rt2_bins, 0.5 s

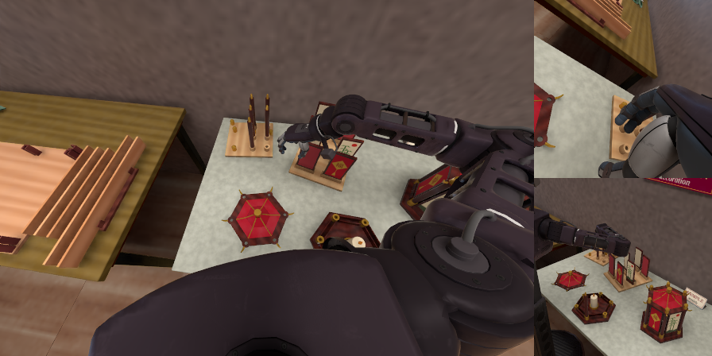R 413 -158 251, 2 1 -100, 61 80 2, 41, tips 12 12 104, 20 66 105, 5 66 105, -8 34 55, -18 33 50. Base. Camera 113 -17 693, 46 -10 -88, -21 -98 0

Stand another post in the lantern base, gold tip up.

0 214 166 128 127 132 76 124 128 128 128 128 128 128 128 128 128 128 128 128 128 128 128 128 128 128
